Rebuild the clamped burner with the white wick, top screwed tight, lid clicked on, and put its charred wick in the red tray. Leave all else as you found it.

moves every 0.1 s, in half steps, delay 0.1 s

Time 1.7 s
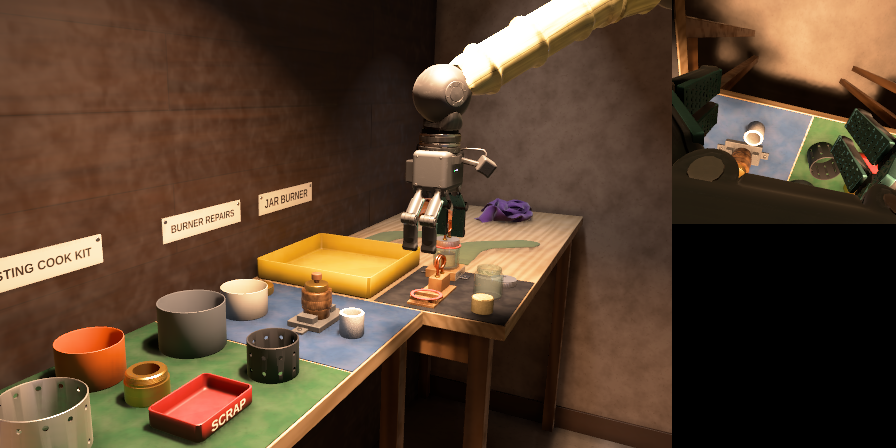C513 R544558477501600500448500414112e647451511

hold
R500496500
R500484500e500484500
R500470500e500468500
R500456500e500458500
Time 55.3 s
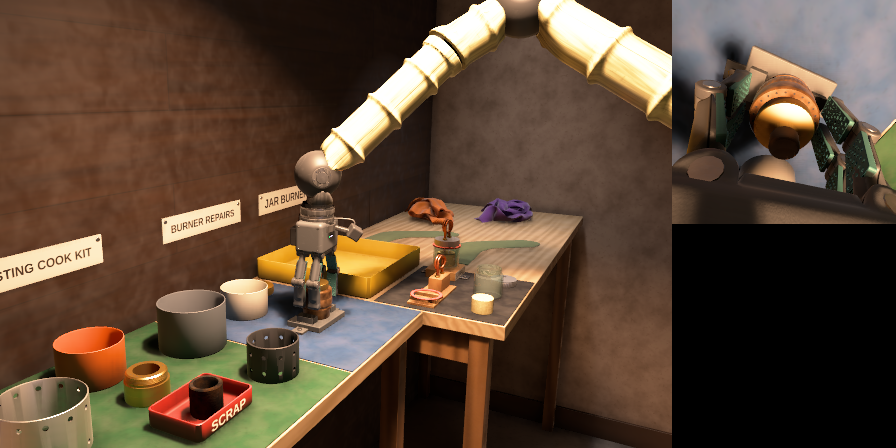C513 R495595519500600500483500402072e589463537

R500500500502390499500e517540556
R502500499502390499500
R500500500500390500500
R500500500500388500500e515542542
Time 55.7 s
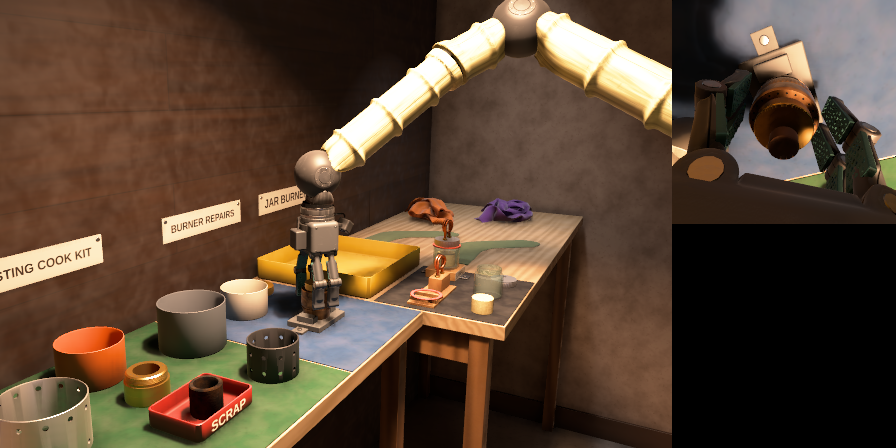C513 R496595519500600500561500420072e592472548

R499500498500388500500
R502500499500390500500e511540536
R500498500501390502500
R500500500501392502500e512534530
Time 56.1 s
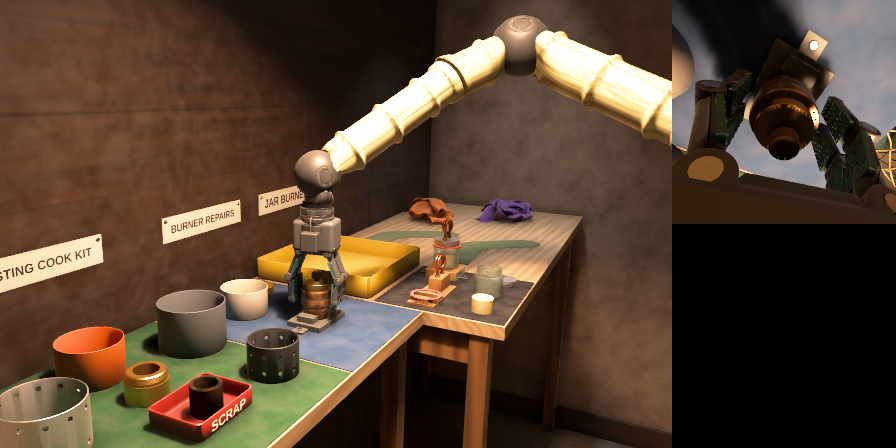C513 R495595519500600500598500481072e594478554

R502500499502394499500
R502502499502394499500e507534522
R499500498500398500500
R500500500500416500500
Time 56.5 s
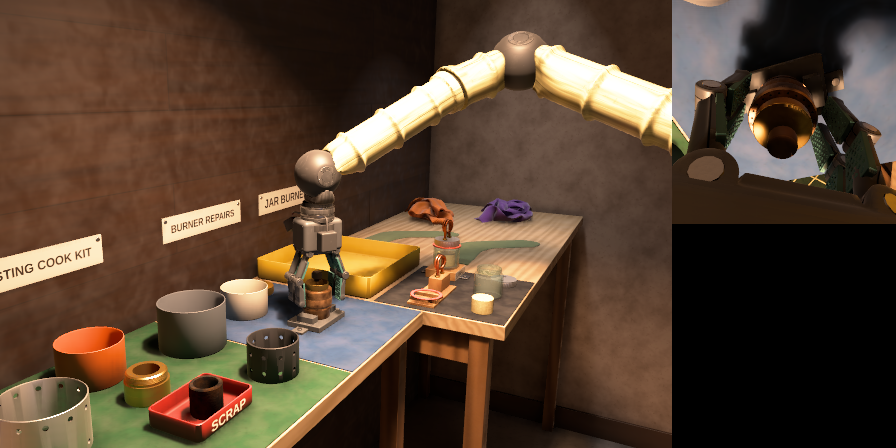C513 R495595519500600500582500558072e596485559

R499498498500438500500e505516511
R501500497500466500500
R502500499500488500500
R500498500
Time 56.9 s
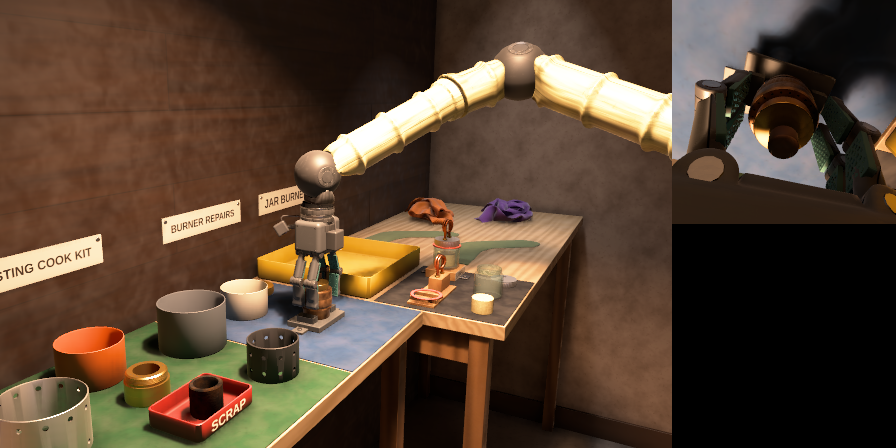C513 R496595519500600500546500589072e597489562

R500498500500502500474
R499500498
R499500498500500500500
hold
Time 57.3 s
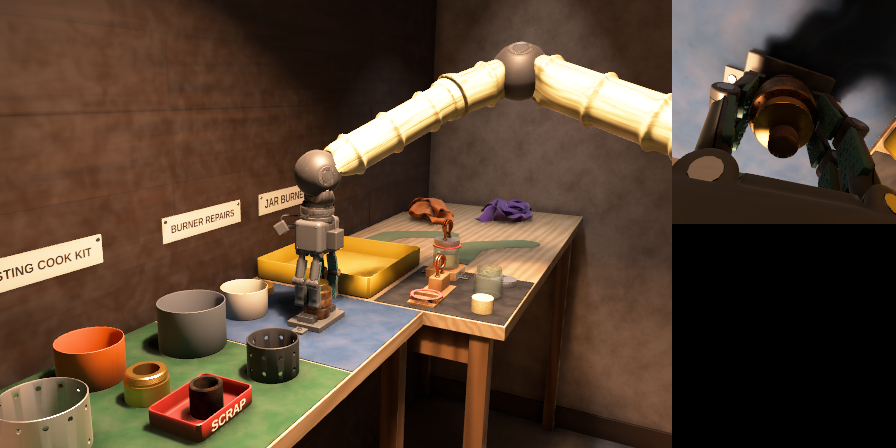C513 R495595519500600500546500589057e597489562

R500500500500504500500
R500500500500528500500
R500500500500558500500e497486492
R500502500500584500500
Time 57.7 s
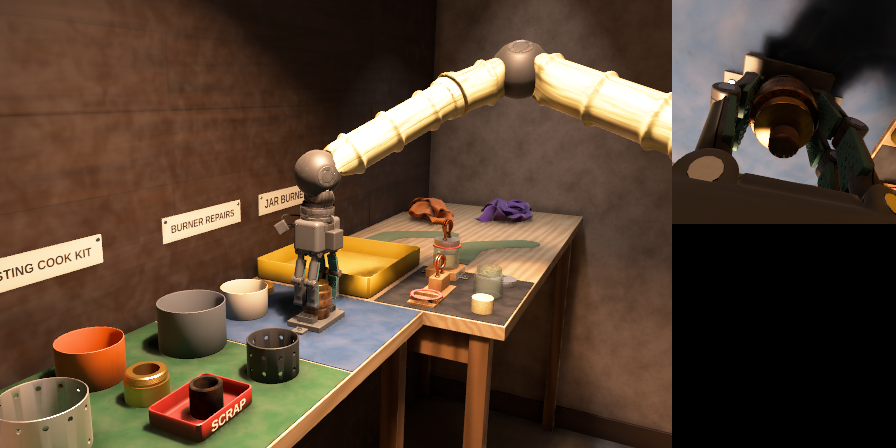C513 R495595519500600500558500582057e596488561

R500502500500598500500e494474483
R500502500500604500500
R500502500498606501500e494470480
R500502500498608501500
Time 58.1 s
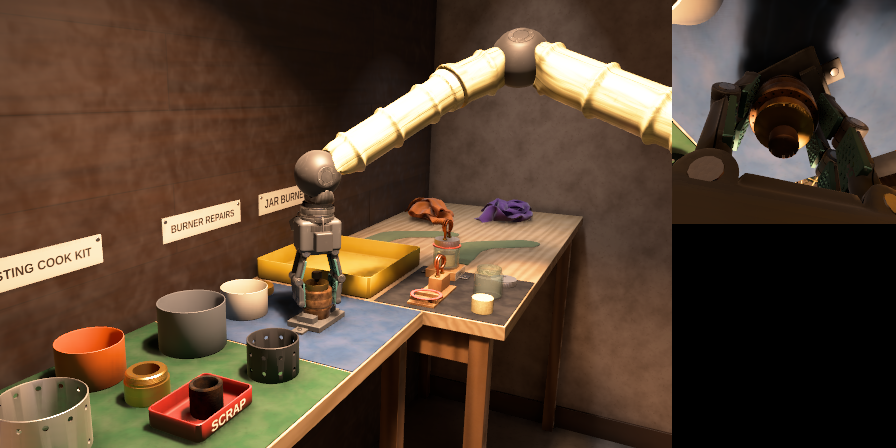C513 R495595519500600500597500522057e595483558

R500502500500610500500e492468472
R500502500500610500500
R500502500500610500500
R500502500500612500500e487462461
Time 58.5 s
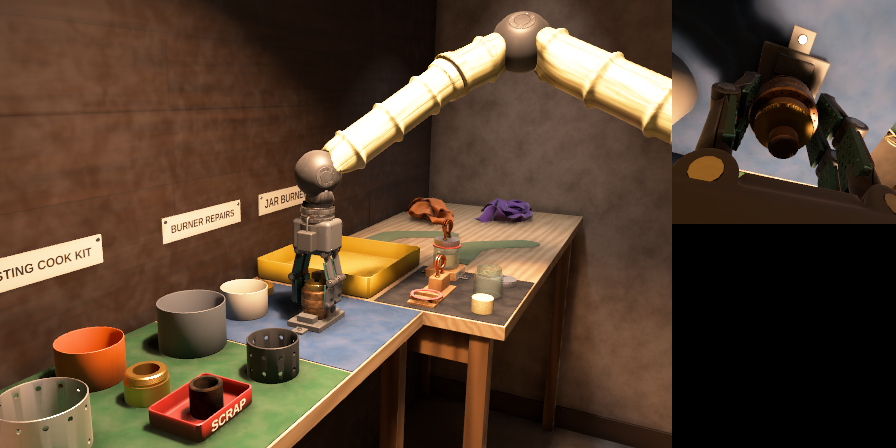C513 R496595519500600500583500444057e593476552

R500502500500612500500
R500502500500610500500
R500502500499610498500e483464451
R500502500499610498500
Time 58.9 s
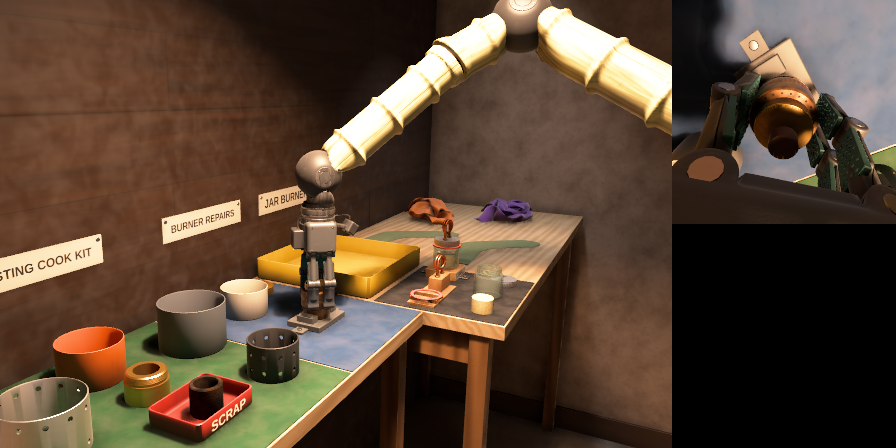C513 R496595519500600500514500401057e590467542

R500502500498612501500e483466447
R500502500498612501500
R500502500500610500500
R500502500500610500500e478472433
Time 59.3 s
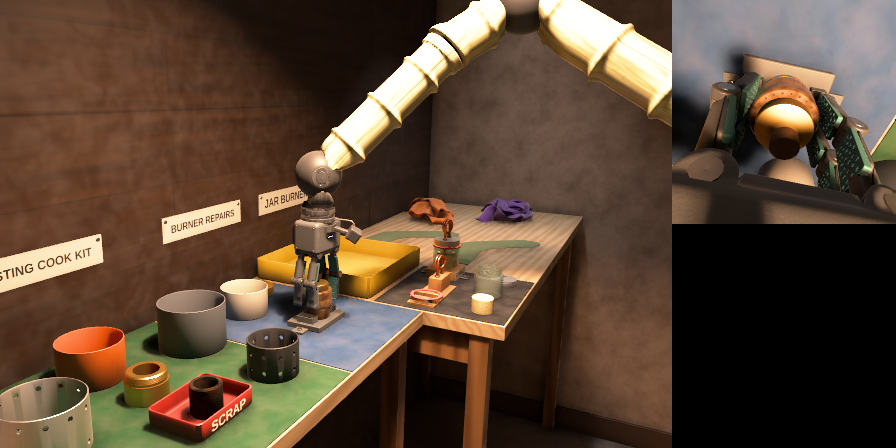C513 R496595519500600500437500423057e586459530

R500502500500610500500
R498502501498598501500
R498502501500580500500
R498502501500548500500
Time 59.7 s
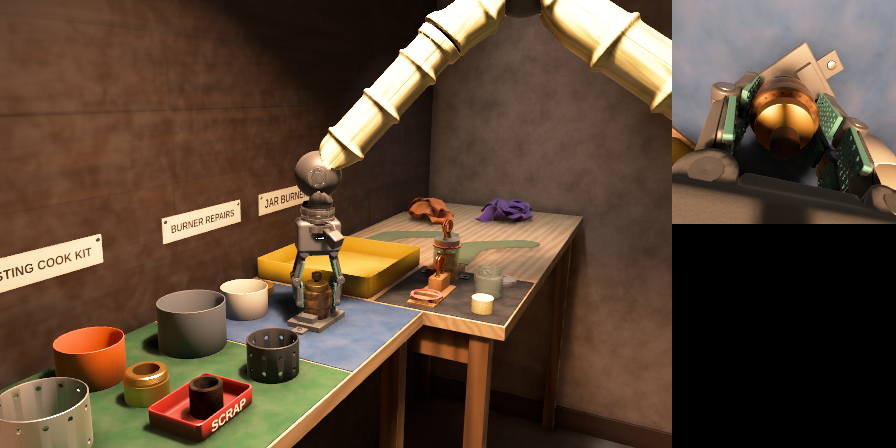C513 R496595519500600499401500488057e582454516

hold
hold
R498502501501500502515
hold
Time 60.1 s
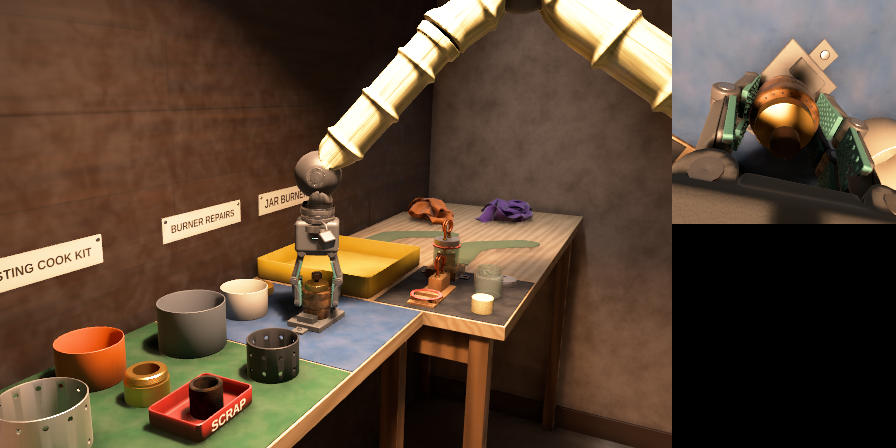C513 R496595519500600500400500503057e581453512

R498500501500498500500
hold
R501498497500496500500
R501500497500480500500e504504517
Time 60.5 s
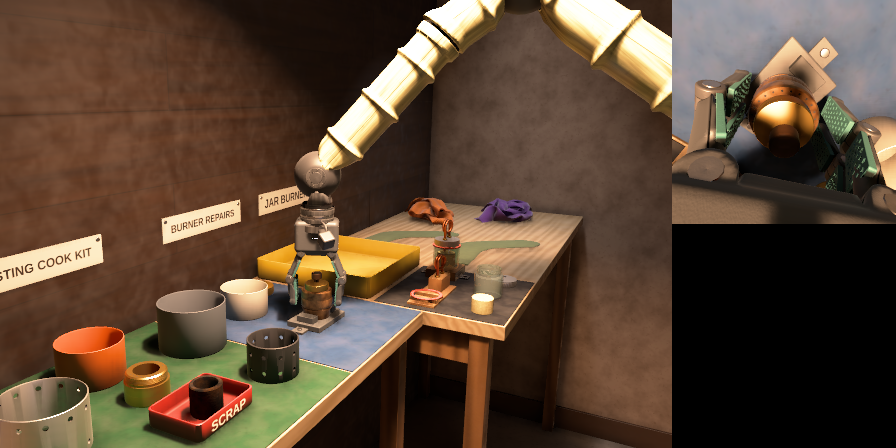C513 R495595519500600500400500502072e581453512

R499500498502458499500
R500500500502428499500e514514548
R502500499500404500500
R502500499500392500500
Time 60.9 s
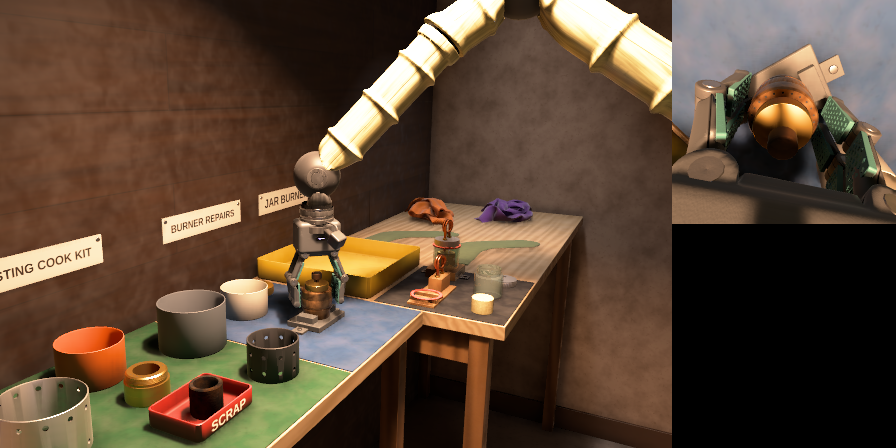C513 R496596518500600500412500453072e583456522

R500500500500390500500e523530569
R500500500500390500500
R500500500500390500500e520536565
R502498499500390500500
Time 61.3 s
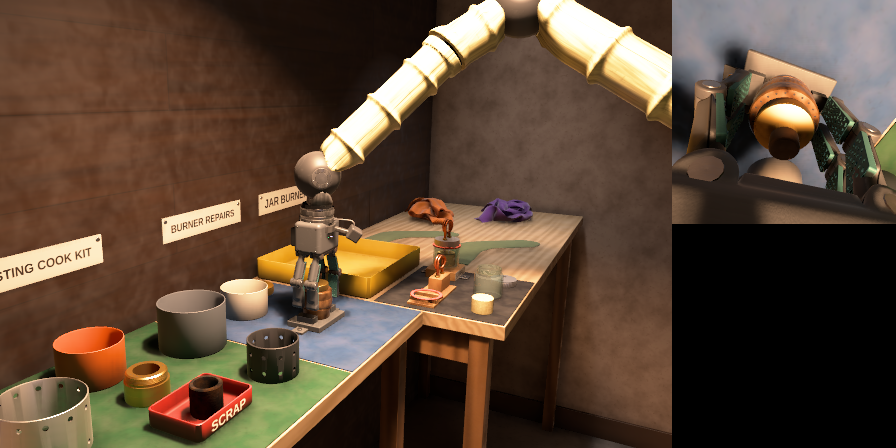C513 R495595519500600500475500403072e588462536

R502500499501390502500e520538556
R499500498501390502500
R500500500502390499500e514542548
R500500500502390499500
